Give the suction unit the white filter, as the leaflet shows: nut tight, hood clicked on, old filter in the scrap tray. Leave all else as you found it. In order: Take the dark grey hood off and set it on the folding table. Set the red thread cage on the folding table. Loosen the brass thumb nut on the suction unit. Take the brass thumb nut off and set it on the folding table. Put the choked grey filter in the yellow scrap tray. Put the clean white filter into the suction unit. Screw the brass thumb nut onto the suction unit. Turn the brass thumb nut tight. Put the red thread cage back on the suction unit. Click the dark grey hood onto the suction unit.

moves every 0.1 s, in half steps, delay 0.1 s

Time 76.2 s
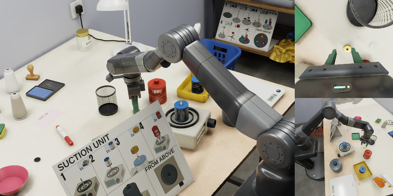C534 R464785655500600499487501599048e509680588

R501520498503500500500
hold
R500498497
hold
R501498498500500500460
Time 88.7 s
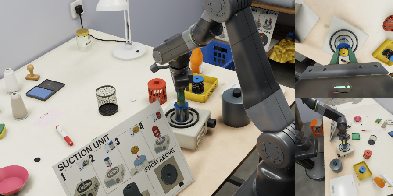C534 R509755617500600500500500600027e542633558

R502498497500610500500
R502498497500612500500
R502498497500612500500
R502498497500610500500
R502498497500610500500
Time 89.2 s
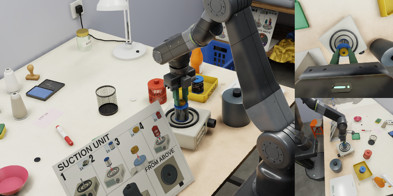C534 R509756617500600500586500550027e542634558

R501498496500610500500
R501498496500612500500
R501498496500612500500
R501498496500610500500
R501498496500610500500
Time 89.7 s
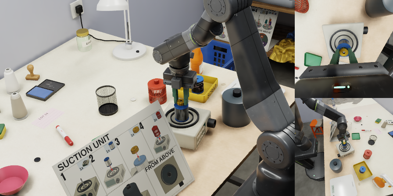C534 R509756617500600500587500451027e542634558

R501498496500612500500
R501498496500612500500
R501498496500610500500
R500498497500610500500
R500498497500610500500
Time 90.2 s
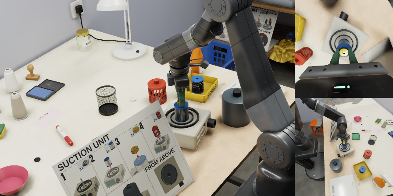C534 R509756617500600500502500400027e542633558

R500498497500586500500
R500498497500542500500
hold
hold
R500498497500500500510
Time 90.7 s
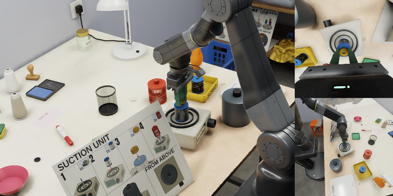C534 R509756617500600500445500417027e542633558

hold
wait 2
R501498498
hold
R501498498500492500500
R501498498500454500500
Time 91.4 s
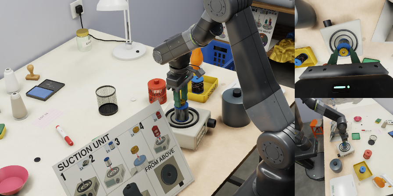C534 R509756617500600500445500417037e542633558

R501498498500412500500
R501498498500394500500
R501500498500390500500
R501500498500388500500
R501498498500388500500
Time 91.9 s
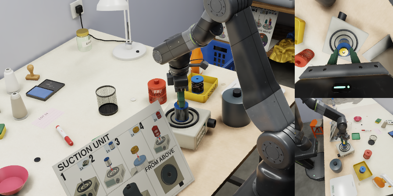C534 R509756617500600500517500401037e542634558

R502498497500390500500
R501498498500390500500
R501498498500390500500
R501498498500390500500
R501500498500390500500
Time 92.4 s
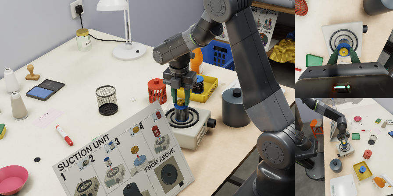C534 R509755617500600500594500465037e542633558

R501500498500388500500
R501498498500388500500
R501498498500390500500
R501498498500390500500
R501498498500390500500
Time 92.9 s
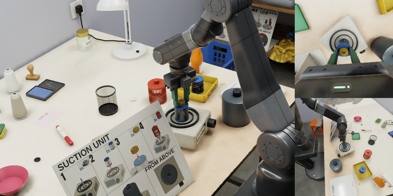C534 R509756617500600500578500563037e542633558

R501498498500390500500
R501498498500390500500
R501500498500388500500
R501500498500388500500
R501498498500390500500
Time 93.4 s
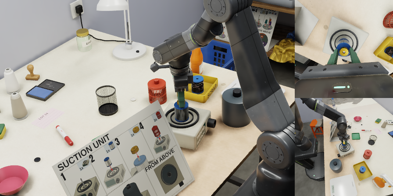C534 R509756617500600500485500599037e542633558

R501498498500390500500
R501498498502390501500
R501498498502390501500
R501498498500390500500
R500500497500388500500
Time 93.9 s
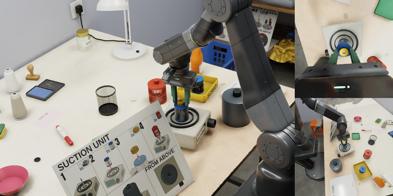C534 R509755617500600500407500537037e542633558

R500500497500388500500
R502498497500398500500
R501498498500436500500
R501498498
hold
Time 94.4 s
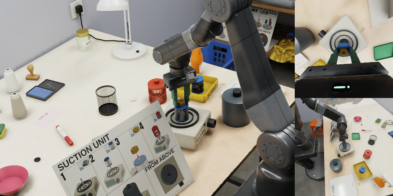C534 R509756617500600500413500450037e542633558

R501498498500500500463
hold
hold
hold
hold
hold
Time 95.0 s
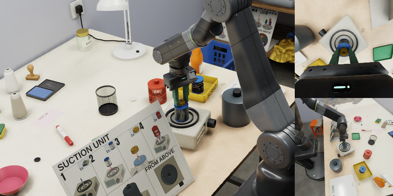C534 R509756617500600500414500449029e542634558

R501498498502508501500
R501498498502546501500
R501500498500588500500
R501500498500606500500
R501500498500610500500
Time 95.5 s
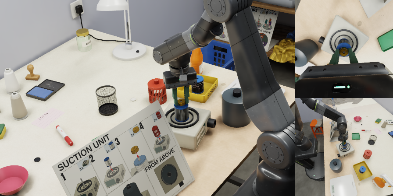C534 R509756617500600500400500491029e542633558

R501500498500612500500
R501498498500612500500
R501498498500610500500
R502498497500610500500
R502500497500610500500
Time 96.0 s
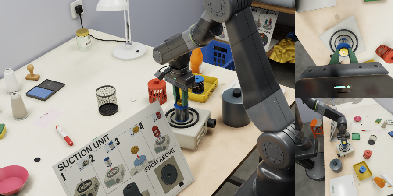C534 R509756617500600500442500581029e542634558

R502500497500610500500
R502500497500612500500
R502500497500612500500
R502500497500610500500
R502500497500610500500
